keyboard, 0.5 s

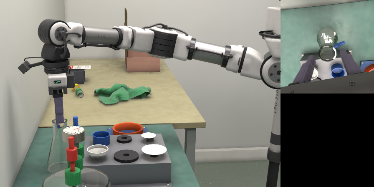R -220 366 1029, 0 100 0, -22 0 98, 56. Camera 1310, 0 29 96, 100 0 0

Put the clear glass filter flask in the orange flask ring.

> f13
